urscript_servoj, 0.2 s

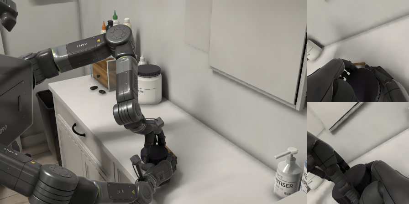R joints 81 5 -116 61 45 32 111, 503 198 48, -46 86 -24, 86 49 11, 96, tips 18 -10 122, 19 109 123, 4 98 126, -13 98 121, -27 97 106. L joints 116 26 -124 106 -104 91 -26, 504 193 83, 9 -3 -100, -29 -96 0, 88, tips 14 6 125, 20 -97 125, 4 -98 125, -13 -90 121, -28 -90 109. Torso joints 192. Camera 780 -892 811, -22 87 -43, 97 24 -1
servoj([1.4096, 0.0933, -2.0204, 1.0643, 0.7861, 0.5512, 1.9324]) # right
rq_move(0) # right
set_thumb([0.018, -0.010, 0.122]) # right
set_index([0.019, 0.109, 0.123]) # right
set_middle([0.004, 0.098, 0.126]) # right
set_ring([-0.013, 0.098, 0.121]) # right
set_little([-0.027, 0.097, 0.106]) # right
servoj([2.0257, 0.4526, -2.1639, 1.8505, -1.8153, 1.5889, -0.4616]) # left
rq_move(20) # left
set_thumb([0.014, 0.006, 0.125]) # left
set_index([0.020, -0.097, 0.125]) # left
set_middle([0.004, -0.098, 0.125]) # left
set_ring([-0.013, -0.090, 0.121]) # left
set_little([-0.028, -0.090, 0.109]) # left
set_torso([0.192])

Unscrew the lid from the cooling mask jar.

servoj([1.4028, 0.0946, -2.0107, 1.0709, 0.7860, 0.5457, 1.9118]) # right
rq_move(31) # right
set_thumb([0.017, 0.041, 0.121]) # right
set_index([0.020, 0.076, 0.129]) # right
set_middle([0.004, 0.082, 0.125]) # right
set_ring([-0.013, 0.092, 0.122]) # right
set_little([-0.027, 0.095, 0.107]) # right
servoj([2.0180, 0.4476, -2.1688, 1.8434, -1.8209, 1.5861, -0.4580]) # left
rq_move(60) # left
set_thumb([0.019, -0.051, 0.121]) # left
set_index([0.020, -0.064, 0.124]) # left
set_middle([0.004, -0.078, 0.124]) # left
set_ring([-0.012, -0.083, 0.121]) # left
set_little([-0.028, -0.091, 0.109]) # left
